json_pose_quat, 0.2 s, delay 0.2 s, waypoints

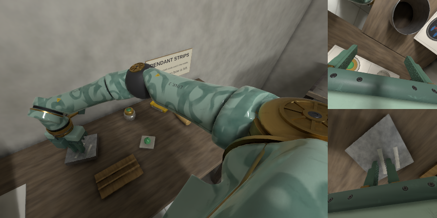R 578 -72 36, 0 0 -100, -83 -56 0, 19. L 314 381 203, 1 0 -100, -5 100 0, 110. Base. Head -50 44. Camera 137 -62 534, 47 -55 -69, -76 -65 0
{"right": {"position": [0.578, -0.072, 0.036], "rotation": [0.001, -0.884, 0.468, -0.001], "gripper": 0.019}, "left": {"position": [0.314, 0.381, 0.203], "rotation": [0.005, -0.025, 1.000, 0.000], "gripper": 0.110}, "base": [0.000, 0.000, 0.000], "head": [-0.867, 0.768]}

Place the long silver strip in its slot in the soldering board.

{"right": {"position": [0.579, -0.071, 0.032], "rotation": [-0.001, -0.881, 0.473, 0.004]}, "left": {"position": [0.315, 0.380, 0.203], "rotation": [0.002, -0.022, 1.000, 0.000]}}
